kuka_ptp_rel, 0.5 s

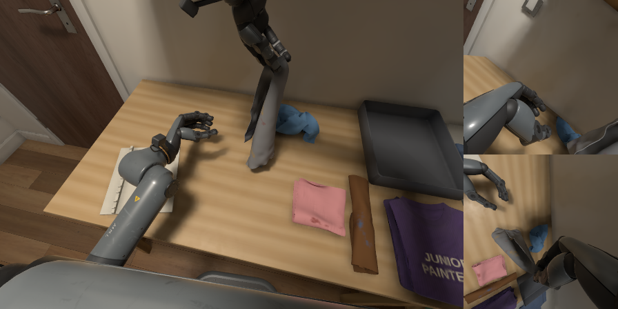R joints 120 27 -97 80 107 -105 38, 531 -22 326, -43 -69 -58, 77 5 -64, 0, tips 16 40 124, 24 51 125, 6 50 126, -13 48 121. L joints -18 21 -18 129 18 -27 78, 518 128 135, 45 -86 -26, -89 -46 1, 28, tips 17 -24 124, 26 -69 125, 6 -69 125, -15 -69 121. Torso joints 597. Base. Head 8 55. Camera 122 10 581, 57 8 -82, 14 -99 0

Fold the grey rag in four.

R: PTP_REL {A1 0.04, A2 -0.13, A3 0.03, A4 -0.24, A5 0.02, A6 -0.10, A7 -0.11}
L: PTP_REL {A1 -3.70, A2 -10.79, A3 -5.76, A4 -0.10, A5 -14.35, A6 -0.77, A7 1.26}
L: GRIP(28.0)
SET_torso({t1 -0.8})
